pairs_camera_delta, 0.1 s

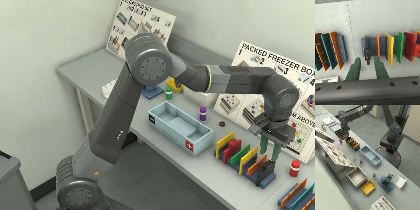R 340 147 1065, 6 79 60, -65 -43 63, 30. Camera 906, -6 -80 -60

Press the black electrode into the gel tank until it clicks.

position x=+0 y=-1 z=+0
